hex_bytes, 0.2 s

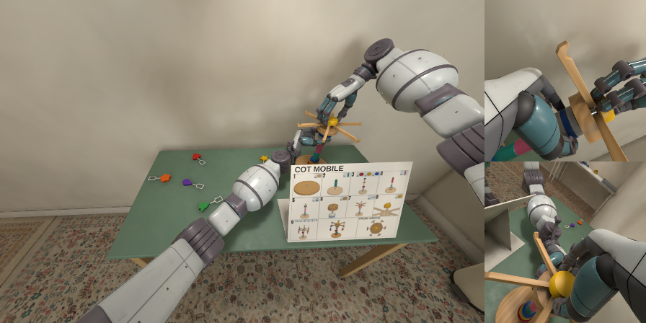R 387 346 635, -1 100 0, -98 -1 -22, 47, tips 21 25 153, 34 92 154, 9 92 154. L 376 429 633, 99 -14 5, 5 0 -100, 30, tips 21 -24 153, 22 -93 155, 9 -56 78. Base. Head -2 43. Camera 644, 0 69 73, 100 0 0

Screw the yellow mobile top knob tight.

7FC8027FB800800800BB18088138067FA7F28037FF7EC802800800800800800800E07800800800800800800800800800800800800800800
